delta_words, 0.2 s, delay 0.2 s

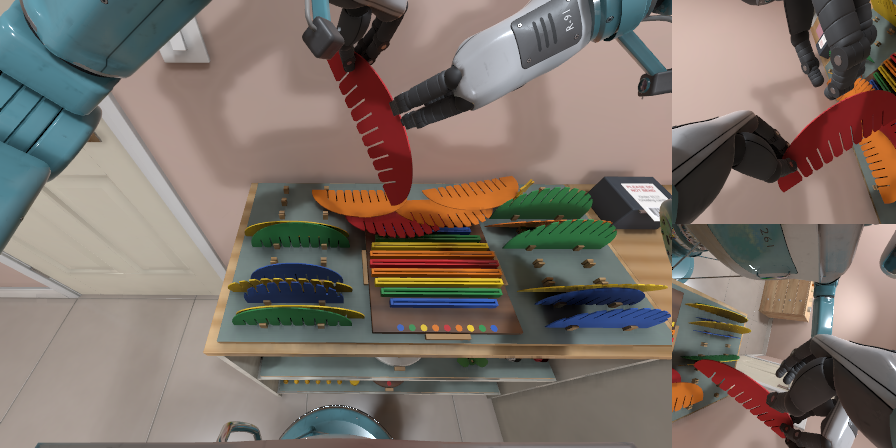R 96 157 289, -40 68 62, -81 6 -59, 24, tips 15 27 125, 21 66 125, 4 66 125. L 25 147 385, -17 86 48, -86 11 -50, 0, tips 15 -40 124, 21 -53 125, 5 -53 125. Base. Head 0 52. Camera 525, 0 79 61, 100 0 0

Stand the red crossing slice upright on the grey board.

R left 11 down 16 away 12 tipnear 1 cw 1 tipright 1 close 1t500500500i500500500m500500500 L right 0t500493498i499505498m499503499 B500500500 E499500
